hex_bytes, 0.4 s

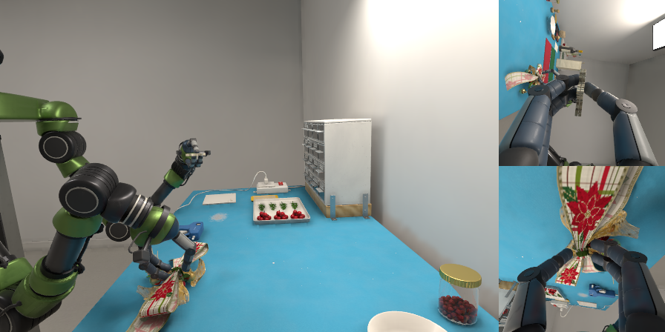R -175 299 530, 16 93 32, -98 18 -2, 26, tips 0 -22 146, 12 21 147, -12 21 147. L -181 102 894, 43 -2 -90, 3 -100 3, 1, tips 0 9 144, 12 -9 146, -12 -9 146. Camera 364, -1 17 99, 100 6 0

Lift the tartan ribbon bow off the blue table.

802802835800800800CA0800800800800800800800800800800800800800800800FED800800800800800800800800800
